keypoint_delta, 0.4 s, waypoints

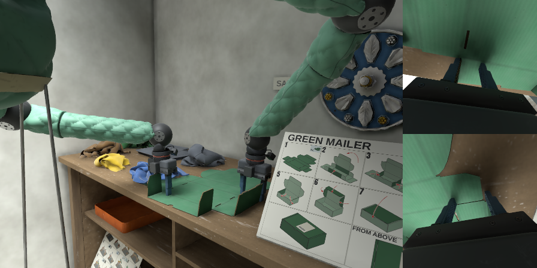R 184 364 947, -4 100 4, 76 6 -65, 67. L -138 365 981, 5 100 -4, 76 -6 -65, 44. Base. Camera 379, 0 15 99, 100 -1 0

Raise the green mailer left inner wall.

R503501500499500495496500505 L517502465504500509504500494 B500500500
